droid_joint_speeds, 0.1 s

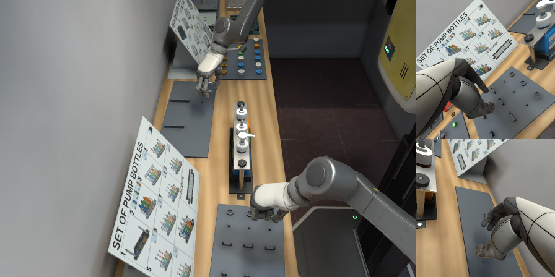R joints 72 68 -118 93 0 6 82, 616 -302 961, 0 1 -100, 66 75 1, 41, tips 14 22 134, 26 79 135, 7 80 135, -11 44 71. L joints 16 77 -57 139 14 -56 68, 451 290 1014, 0 0 -100, -97 26 0, 12, tips 15 -31 134, 16 -71 136, 7 -47 80, -11 -44 71. Torso joints 900. Base. Camera 550 769 1760, 6 -71 -70, -100 -4 -4

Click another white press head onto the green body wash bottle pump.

[-0.35, -0.05, 0.22, -0.67, 0.11, 0.53, -0.28, 0.60, 0.000, 0.000, 0.000, 0.000, 0.000, 0.000, 0.000, 0.000, 0.000, 0.000, 0.000, 0.000, 0.00, 0.00, 0.00, 0.00, 0.00, 0.00, 0.00, 0.89, 0.000, 0.000, 0.000, 0.000, 0.000, 0.000, 0.000, 0.000, 0.000, 0.000, 0.000, 0.000, 0.000, 0.000, 0.000, 0.00]
